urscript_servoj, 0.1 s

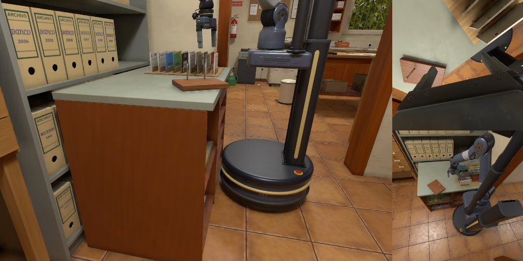R joints -41 34 97 3 53 57, 358 268 942, -7 -1 -100, -31 -95 4, 110. Torso joints 533. Base. Camera 74 1410 968, 26 -89 -38, -96 -29 1
servoj([-0.7102, 0.5919, 1.6899, 0.0470, 0.9241, 1.0012])
rq_move(0)
set_torso([0.533])
set_base([0.000, 0.000, 0.0000])

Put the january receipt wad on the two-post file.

servoj([-0.6672, 0.4760, 1.7632, -0.0304, 0.9755, 0.8342])
set_base([0.000, 0.000, 0.0003])
